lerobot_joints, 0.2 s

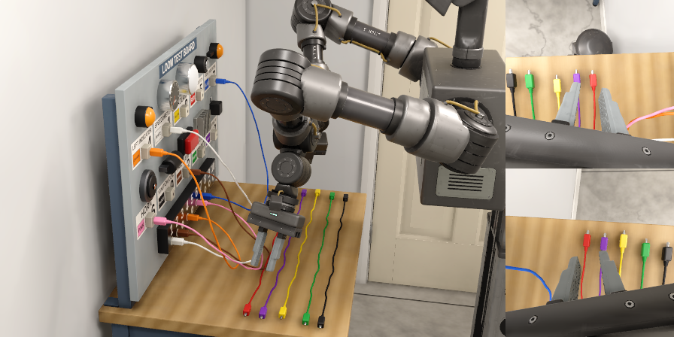R joints 114 7 -136 128 -71 -5 96, 438 -266 112, 19 -45 -87, -96 -28 -6, 27. L joints 113 16 -135 128 -75 -10 87, 456 299 114, 22 43 -88, 95 -32 8, 27. Torso joints 736. Base. Camera 255 1610 890, 16 -91 -39, -99 -17 0
{"right_j1.pos": 114.0, "right_j2.pos": 7.1, "right_j3.pos": -136.5, "right_j4.pos": 128.4, "right_j5.pos": -71.4, "right_j6.pos": -5.3, "right_j7.pos": 96.2, "right_grip.pos": 24, "left_j1.pos": 113.0, "left_j2.pos": 16.2, "left_j3.pos": -135.1, "left_j4.pos": 128.0, "left_j5.pos": -74.7, "left_j6.pos": -10.4, "left_j7.pos": 87.5, "left_grip.pos": 24, "t1.pos": 736.3, "forward.pos": 0.0, "left.pos": 0.0, "turn_left.pos": 0.0}

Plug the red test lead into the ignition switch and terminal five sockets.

{"right_j1.pos": 106.0, "right_j2.pos": 2.0, "right_j3.pos": -140.9, "right_j4.pos": 115.3, "right_j5.pos": -74.5, "right_j6.pos": 3.2, "right_j7.pos": 101.5, "right_grip.pos": 24, "left_j1.pos": 105.5, "left_j2.pos": 5.2, "left_j3.pos": -140.3, "left_j4.pos": 114.1, "left_j5.pos": -76.4, "left_j6.pos": -0.5, "left_j7.pos": 96.4, "left_grip.pos": 24, "t1.pos": 734.6, "forward.pos": -0.1, "left.pos": 0.0, "turn_left.pos": 0.0}
